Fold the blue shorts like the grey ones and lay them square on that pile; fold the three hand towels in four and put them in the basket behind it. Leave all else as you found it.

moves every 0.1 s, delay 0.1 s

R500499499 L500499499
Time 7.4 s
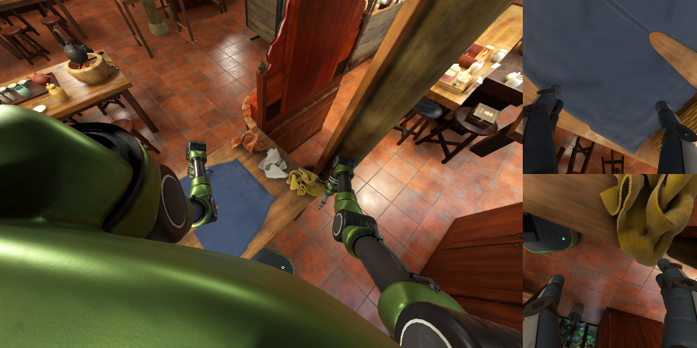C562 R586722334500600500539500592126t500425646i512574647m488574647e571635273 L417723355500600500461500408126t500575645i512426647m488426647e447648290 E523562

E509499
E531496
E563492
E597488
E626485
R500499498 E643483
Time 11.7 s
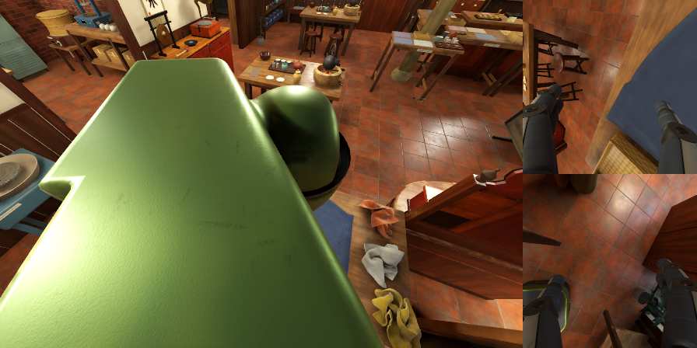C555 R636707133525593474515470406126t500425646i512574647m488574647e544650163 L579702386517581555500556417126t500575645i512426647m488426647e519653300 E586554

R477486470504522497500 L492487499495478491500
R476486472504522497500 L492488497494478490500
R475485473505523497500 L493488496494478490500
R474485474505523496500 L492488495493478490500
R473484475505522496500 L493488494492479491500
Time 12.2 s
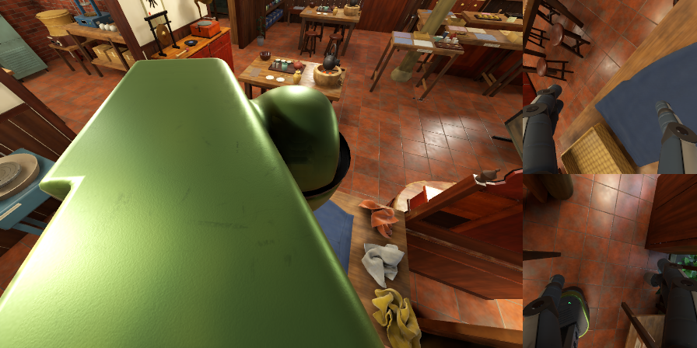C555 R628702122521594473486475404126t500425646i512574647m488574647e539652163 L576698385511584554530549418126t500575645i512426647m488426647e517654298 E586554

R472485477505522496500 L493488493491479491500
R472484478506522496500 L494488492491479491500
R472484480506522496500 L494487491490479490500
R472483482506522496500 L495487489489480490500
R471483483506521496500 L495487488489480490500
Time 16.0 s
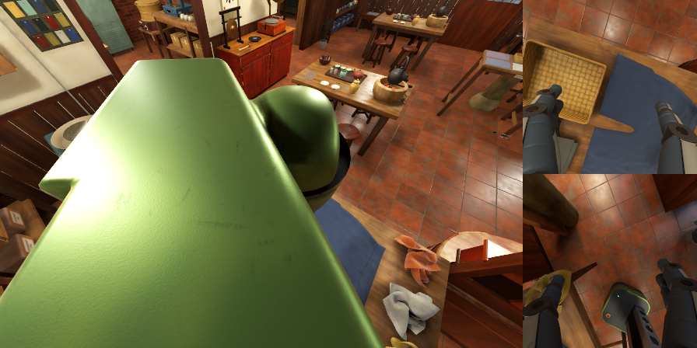C555 R598684104518597481418504443126t500425646i512574647m488574647e520655168 L572684372512597522590498456126t500575645i512426647m488426647e515655293 E586554

B500500583
B500500585
B500500586
B500500586
B500500584
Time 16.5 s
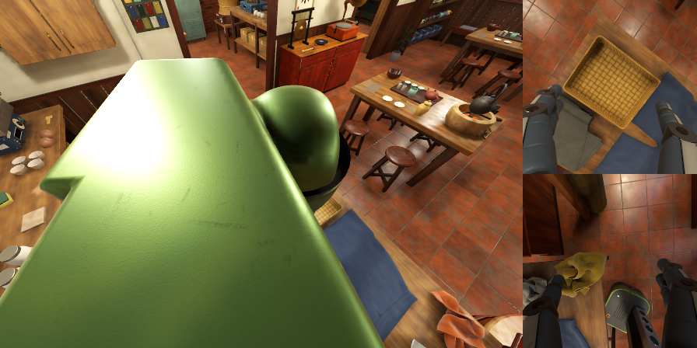C555 R598683104518597481418504443126t500425646i512574647m488574647e520655168 L572684372512597522590498456126t500575645i512426647m488426647e515655293 E586554

B500500582
B500500579
B500500576
B500500570
B500500564
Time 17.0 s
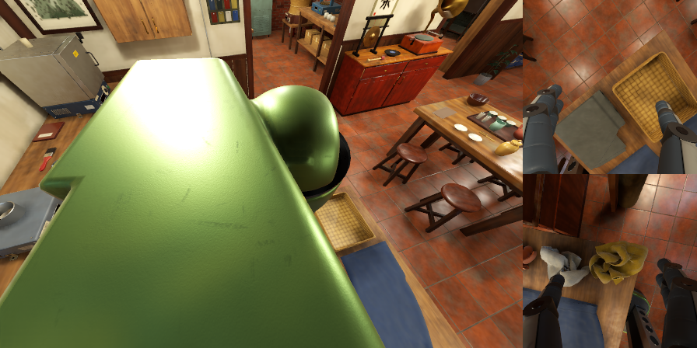C555 R598683104518597481418504443126t500425646i512574647m488574647e520655168 L572684372513597522590498456126t500575645i512426647m488426647e514655293 E586554

B500500557
B500500550
B500500542
B500500533
B500500524
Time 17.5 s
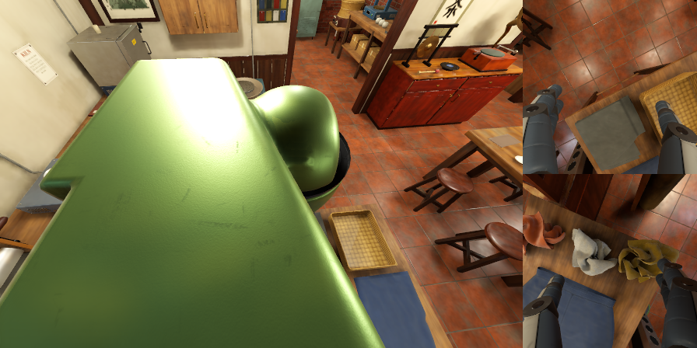C555 R598683104518597481418504443126t500425646i512574647m488574647e521655168 L572684372513597522590498456126t500575645i512426647m488426647e514655293 E586554

B500500515
hold
hold
hold
hold
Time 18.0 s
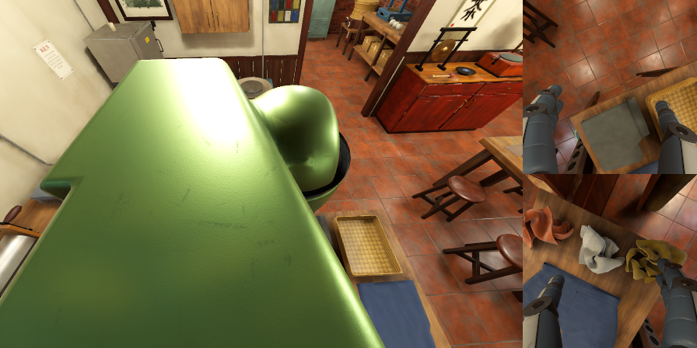C555 R598683104518597481418504443126t500425646i512574647m488574647e522655169 L572684372512597522590498456126t500575645i512426647m488426647e513655294 E586554

hold
E498500
E484502
E459506
E427510
E396514
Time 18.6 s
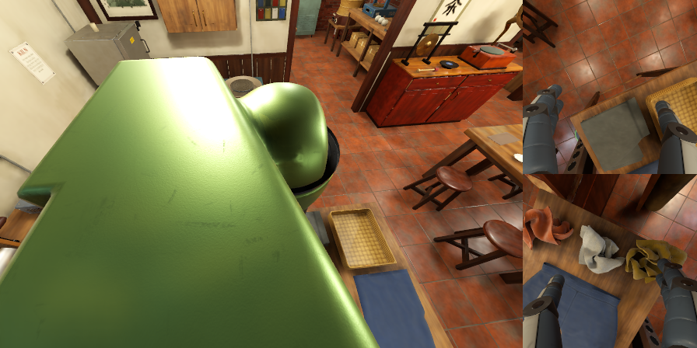C556 R614683118520597484426504433126t500425646i512574647m488574647e530654172 L553683381509597524595498468126t500575645i512426647m488426647e504654295 E578555

E369517
E349520
E338522
E336522
E343521
